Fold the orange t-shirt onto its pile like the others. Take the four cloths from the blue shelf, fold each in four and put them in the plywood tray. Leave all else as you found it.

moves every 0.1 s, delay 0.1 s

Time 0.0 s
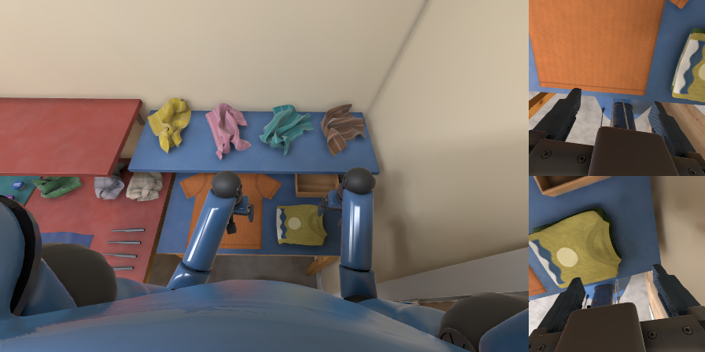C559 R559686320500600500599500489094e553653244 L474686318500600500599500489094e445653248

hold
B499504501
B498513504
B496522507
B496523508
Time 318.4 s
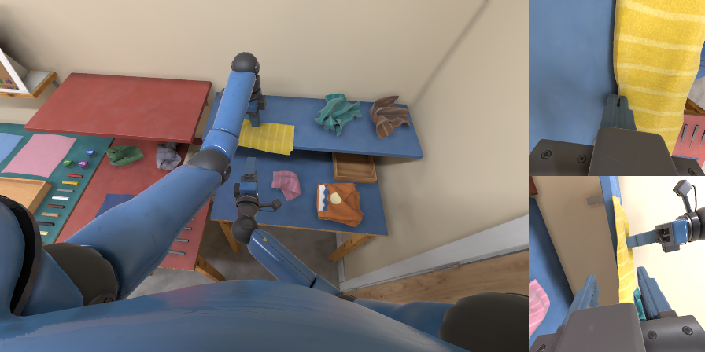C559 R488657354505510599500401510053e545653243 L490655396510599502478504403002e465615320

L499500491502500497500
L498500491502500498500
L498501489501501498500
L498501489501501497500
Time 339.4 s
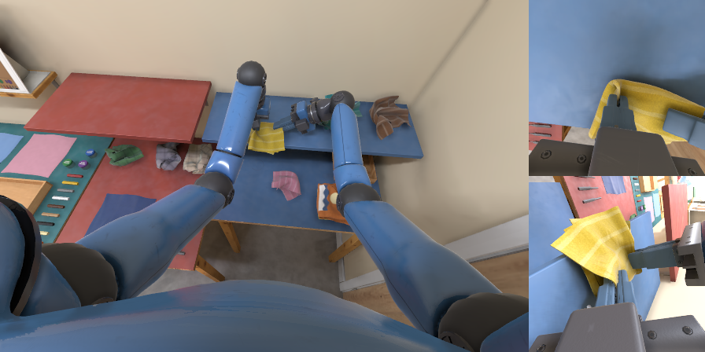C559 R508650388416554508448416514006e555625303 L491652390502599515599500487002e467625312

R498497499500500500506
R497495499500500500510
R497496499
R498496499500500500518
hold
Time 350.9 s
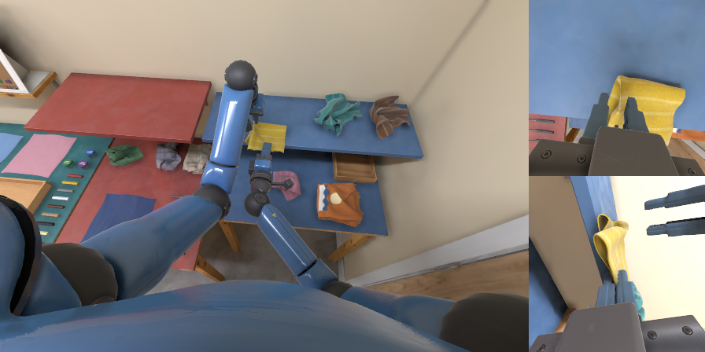C559 R501654371514509599501400509006e543652249 L487639388506593537599500484024e463633304

R502495483 L490494482508503498500
R503495483 L488494479508503499500
R505495484499500500500 L488496477508504499500
R506497484498499500500 L489498477508504498503
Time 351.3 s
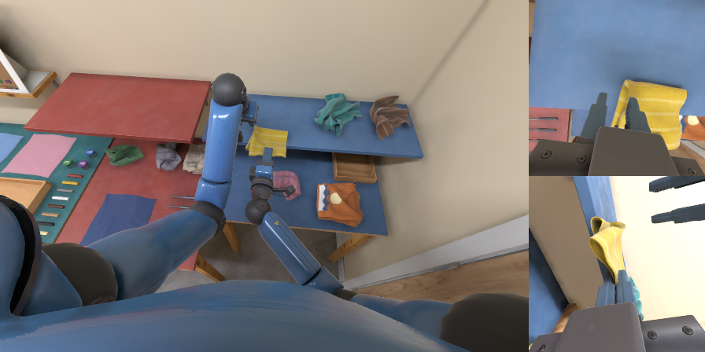C559 R502652365514509599502400509006e546652246 L483637381510588547598500480028e460638297

R509497483497499500500 L491500477505503499500
R513498482497499500500 L492501477503501499500
R515498483497499501500 L492502477502501499500
R516498484498499501500 L492504476502501500503
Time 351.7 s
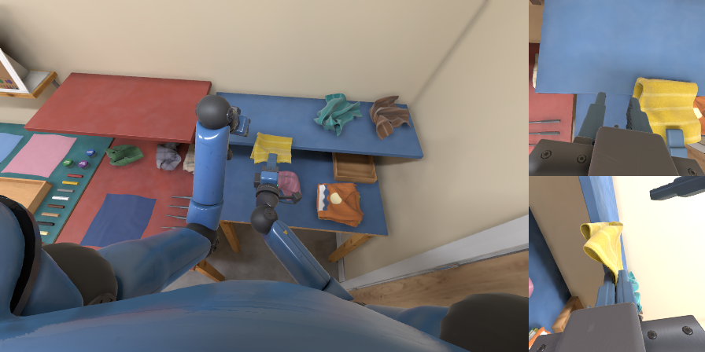C559 R506651357512513598501401513006e551653239 L479636371514583554597500475031e456645285

R516498486498499500500 L493505476502501500500
R517498488497499500500 L494505477502501499500
R517499491496500500500 L495505480502501499500
R517500493496500500500 L496506483501501500500
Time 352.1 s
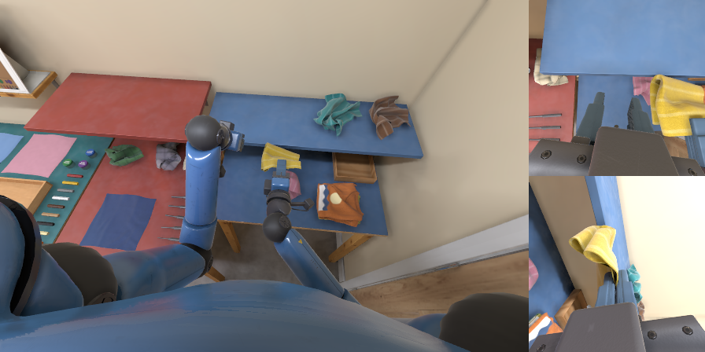C559 R514650350510518598502402518006e558653231 L475639359516581557596499473034e451650272

R517500495496500501500 L498507487
R519501495496501501500 L499507490498500501503
R519501495496501500500 L499508491497500501500
R520500496495500500500 L500509492497500501500
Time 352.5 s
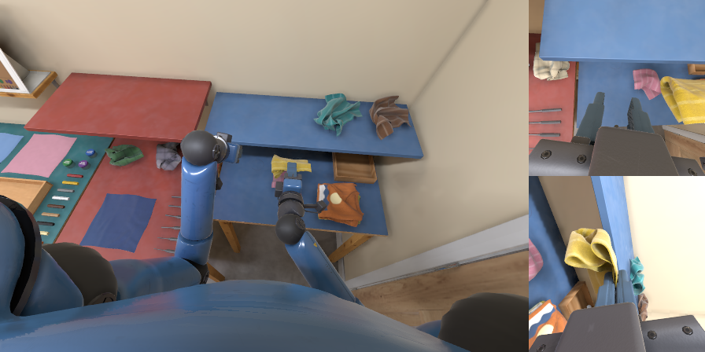C559 R522651347511524596503403524006e561652226 L474642354516581556596500473034e450651266

R521501496495500501500 L500511493497500501500
R519501496496500501500 L499510495497500501503
R511501498 L499506498498500500500
hold
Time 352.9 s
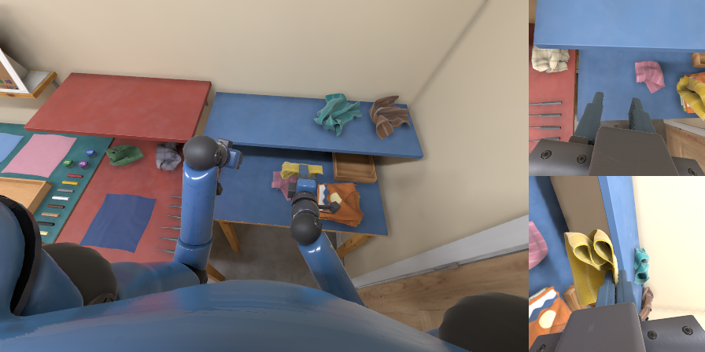C559 R531651346510531595504405531006e561651221 L474646351515584552596500473037e450652264

L500500500
hold
hold
hold
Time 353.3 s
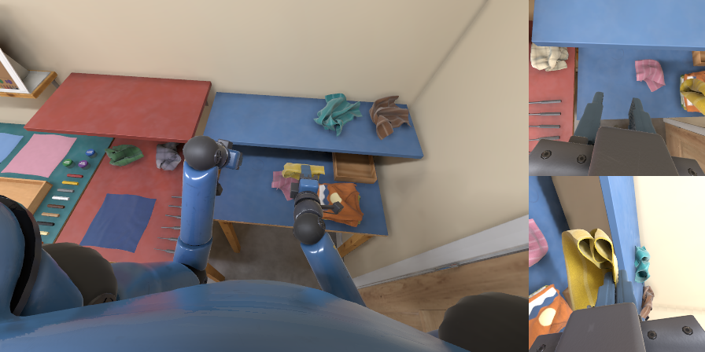C559 R531651346510531595504405531006e561651221 L474646351515584552596500473037e450652264

hold
hold
hold
hold
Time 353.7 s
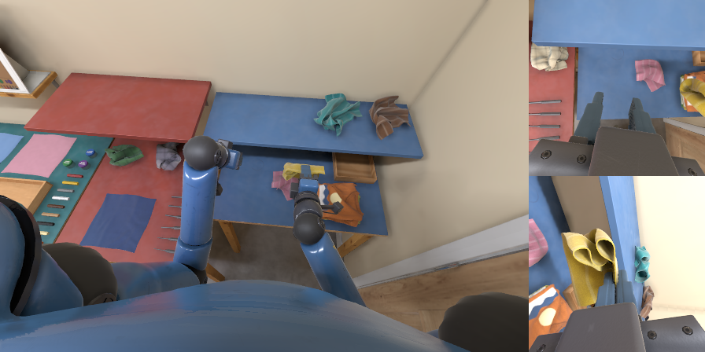C559 R531651346510531595504405530006e561651221 L474646351515584552596500473037e450652264

hold
hold
hold
hold
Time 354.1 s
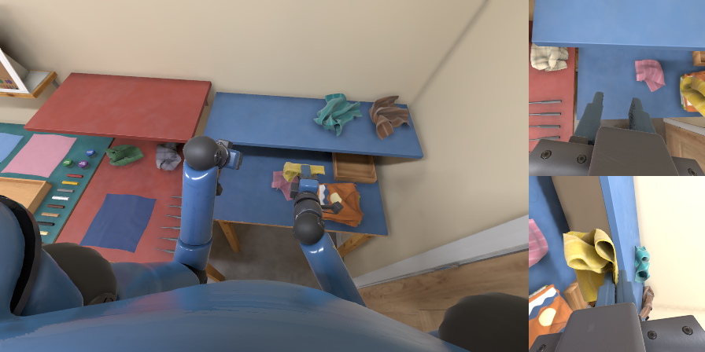C559 R531651346510531595504405531006e561651221 L474646351515584552596500473037e450652264

hold
hold
hold
hold
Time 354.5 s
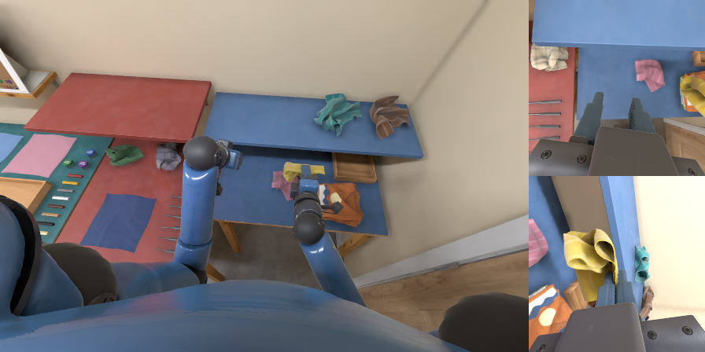C559 R531651346510531595504405530006e561651221 L474646351515584552596500473037e450652264

hold
hold
hold
hold
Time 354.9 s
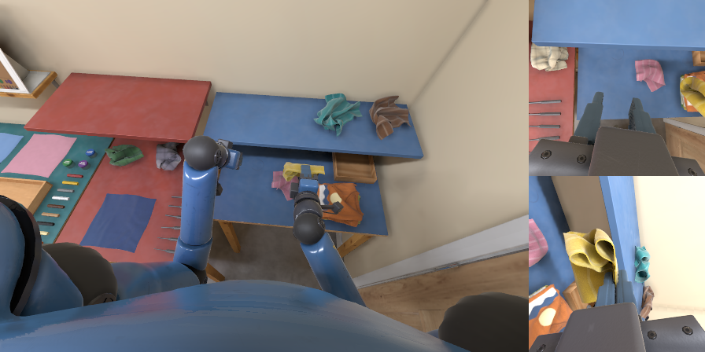C559 R531651346510531595504405531006e561651221 L474646351515584552596500473037e450652264

hold
hold
R501501500 L500501500
R501506500e500506500 L500506500e500506500
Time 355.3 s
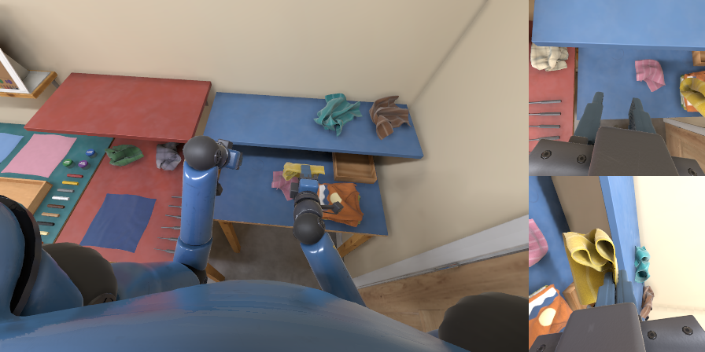C559 R531651346510531595504405530006e561651221 L474646351515584552596500473037e450652264

R500512499e500513500 L500512500e500513501
R500517500e500519500 L500517500e500518501
R500521500e500520500 L500522500e500520499
R500526500e500520499 L500527500e499521495
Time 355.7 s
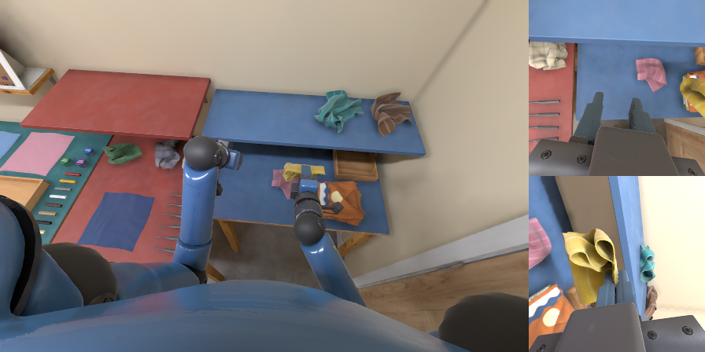C559 R531652346510531595504405531006e561651221 L474647351515584552596500473037e450652264

R500524500e500520500 L500523500e499520497
R500520500e500520500 L500519499e500520500
R500519500e500520501 L500519500e500520501
R500519500e500520500 L500520500e500520500
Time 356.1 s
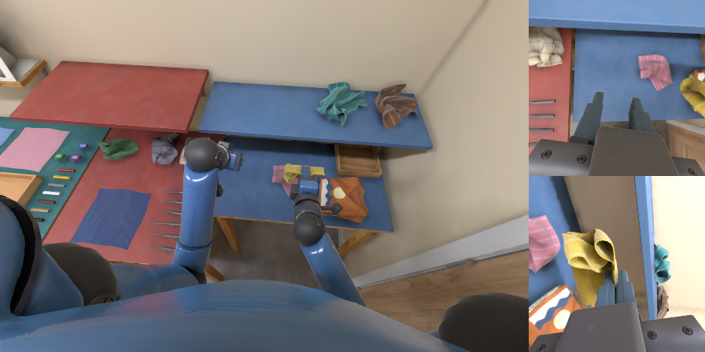C559 R531653346510531595504405530006e561652221 L474648351515584552596500473037e449653263

R500518500e500520501 L500518500e500520501
R500519500e500520500 L500518500e500520501
R499519499e500520500 L500519500e500520501
R500519499e500520500 L500520500e500520500
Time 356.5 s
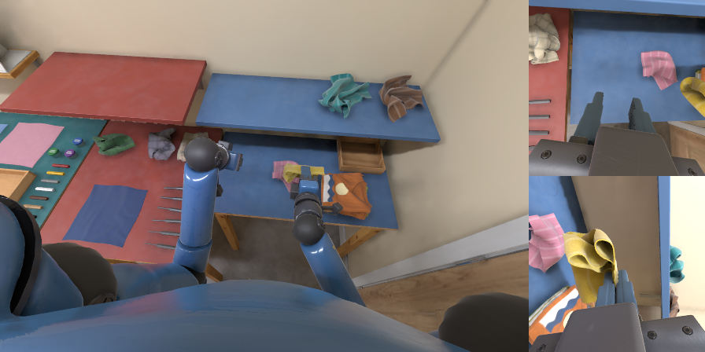C559 R531653346510531595504405530006e561651221 L474648351515584552596500473037e449652263

R500520500e500520500 L500520500e500520500
R500520500e500520500 L500520499e500520500
R500520500e500520500 L500520499e500520500
R500519500e500520501 L500519500e500520501
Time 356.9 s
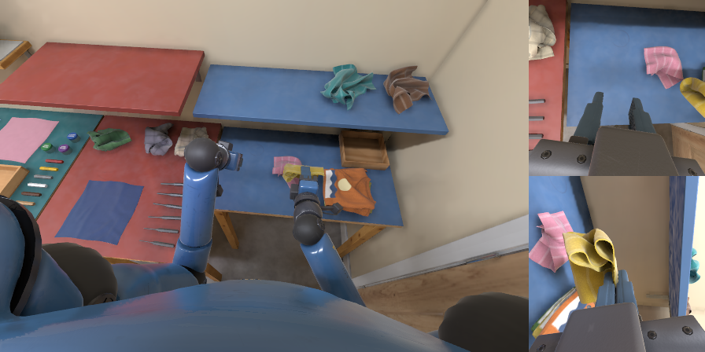C559 R531653346510531595504405530006e561651221 L474648351515584552596500473037e449652263

R500518500e500520501 L500517500e501520502
R500514500e499520501 L500514500e501519505
R500509500e499515501 L500509500e501514504
hold
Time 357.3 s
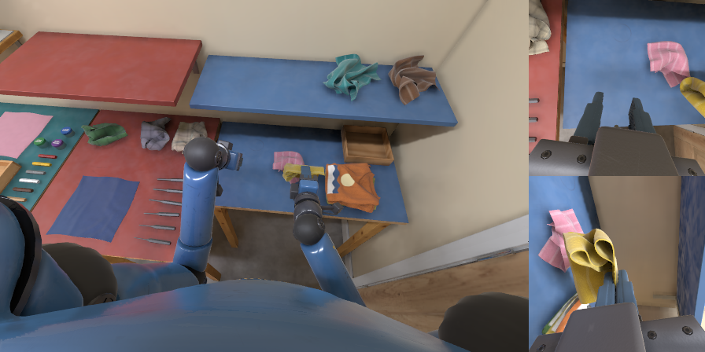C559 R531652346510531595504405530006e561651221 L474647351515584552596500473037e450652264

hold
hold
hold
hold
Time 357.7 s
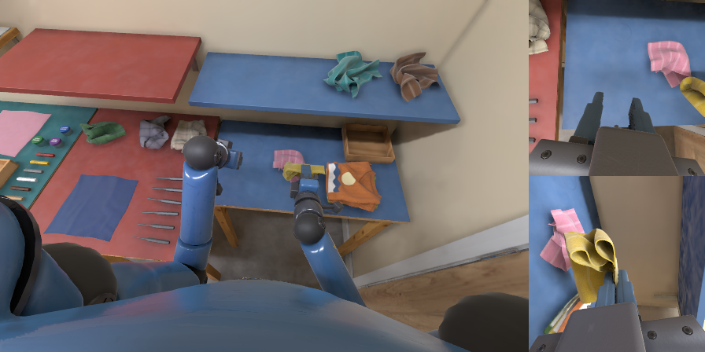C559 R531651346510531595504405530006e561651221 L474646351515584552596500473037e450652264

hold
hold
hold
R510498506499500500500
R521497513
